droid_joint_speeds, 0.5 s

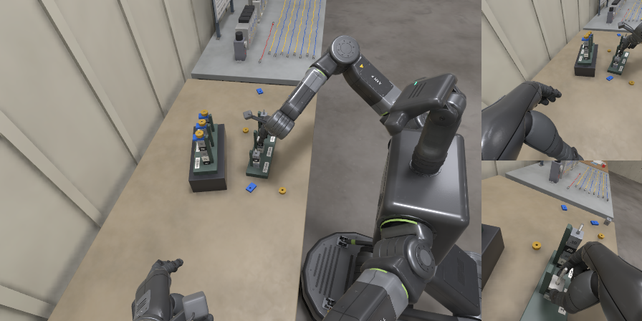R joints 131 18 -118 102 -95 96 -18, 537 -132 96, 34 6 -94, 17 -98 0, 11, tips 16 27 124, 16 62 126, 6 44 67, -10 42 60, -21 40 55. L joints 133 63 -75 45 115 -116 -17, 436 484 335, -22 -37 -90, -87 50 0, 96, tips 15 12 123, 21 -106 124, 4 -106 125, -13 -107 122, -28 -104 102. Torso joints 190. Base. Camera 257 557 871, 31 -56 -77, -91 -40 -8

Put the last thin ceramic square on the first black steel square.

[0.02, 0.02, 0.01, 0.05, 0.02, 0.02, 0.02, 0.76, -0.001, -0.028, 0.002, -0.001, 0.036, 0.003, 0.000, 0.000, 0.004, 0.000, 0.000, 0.004, -0.001, 0.000, 0.002, 0.00, 0.00, 0.00, 0.00, 0.00, 0.00, 0.00, 0.00, 0.000, 0.000, 0.000, 0.000, 0.000, 0.000, 0.000, 0.000, 0.000, 0.000, 0.000, 0.000, 0.000, 0.000, 0.000, 0.000, 0.000, 0.000, 0.000]
